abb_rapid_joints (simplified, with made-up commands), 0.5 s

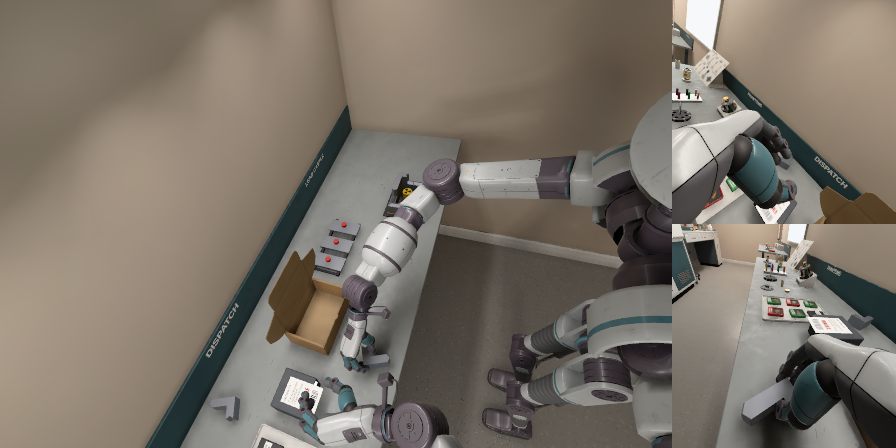R joints 79 12 -96 80 91 -44 5, 583 248 51, -34 6 -94, 42 90 -10, 25, tips 20 37 152, 34 82 154, 9 84 155. L joints 48 94 -50 132 22 -50 149, 607 436 366, 71 -44 -55, -53 -85 0, 36, tips 22 -30 153, 34 -86 154, 9 -86 154. Torso joints 564. Base. Camera 370 550 1204, 35 -54 -77, -92 -35 -17
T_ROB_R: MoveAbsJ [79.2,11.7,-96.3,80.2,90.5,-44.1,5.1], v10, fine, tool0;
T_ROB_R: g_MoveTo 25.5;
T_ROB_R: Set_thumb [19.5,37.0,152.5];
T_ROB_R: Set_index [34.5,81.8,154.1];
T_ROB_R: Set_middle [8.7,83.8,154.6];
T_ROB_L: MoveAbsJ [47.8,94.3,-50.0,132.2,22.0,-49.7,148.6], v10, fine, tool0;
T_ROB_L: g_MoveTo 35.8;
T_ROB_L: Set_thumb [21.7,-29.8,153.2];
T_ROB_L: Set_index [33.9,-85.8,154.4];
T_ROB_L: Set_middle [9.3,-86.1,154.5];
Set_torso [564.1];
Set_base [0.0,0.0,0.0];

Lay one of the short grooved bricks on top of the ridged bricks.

T_ROB_R: MoveAbsJ [83.0,16.9,-95.4,86.2,92.6,-46.3,7.4], v150, fine, tool0;
T_ROB_R: g_MoveTo 10.5;
T_ROB_R: Set_thumb [26.6,67.0,141.5];
T_ROB_R: Set_index [31.5,66.9,149.1];
T_ROB_R: Set_middle [8.5,66.5,147.3];
T_ROB_L: MoveAbsJ [47.8,94.1,-50.0,132.3,22.0,-50.0,148.5], v10, fine, tool0;
T_ROB_L: g_MoveTo 35.7;
T_ROB_L: Set_thumb [21.8,-29.9,153.2];
T_ROB_L: Set_index [33.9,-86.5,154.4];
